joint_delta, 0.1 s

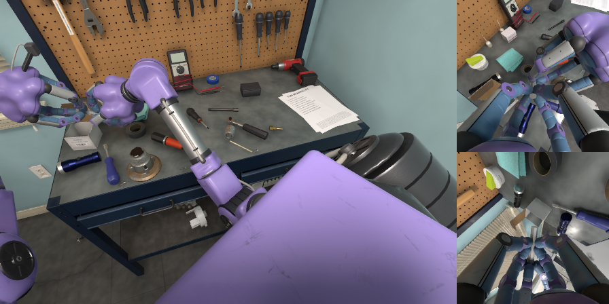R joints 26 1 106 54 -97 -83, 741 -153 1082, 71 40 -57, -50 87 -1, 7, tips 0 -13 176, 15 4 177, 3 13 176, -14 -5 176. L joints 61 -18 54 72 -123 117, 748 -108 1119, 7 -65 -76, -65 -60 46, 8, tips 0 14 178, 13 0 178, 0 -14 179, -15 0 179. Camera 75 -55 1526, 46 -46 -76, -71 -71 0

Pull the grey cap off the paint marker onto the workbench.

R499500500499501500494t500511494i480496487m497481488r519505488 L502503505509490509492t500479486i469500477m499532477r532500477
